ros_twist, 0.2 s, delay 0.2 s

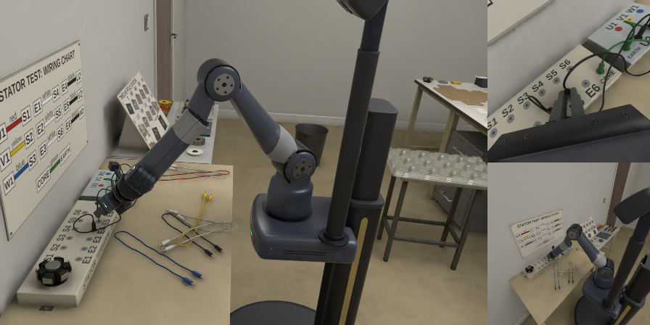R 635 87 77, 63 -33 -71, -46 -89 0, 10. Base. Camera 274 1225 794, -4 -91 -42, -100 2 7

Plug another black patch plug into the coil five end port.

twist: {linear: {x: 0.000, y: 0.000, z: -0.007}, angular: {x: 0.00, y: 0.00, z: 0.00}}
gripper: {position: 0.000}
cmd_vel: {linear: {x: 0.000, y: 0.000}, angular: {z: 0.00}}
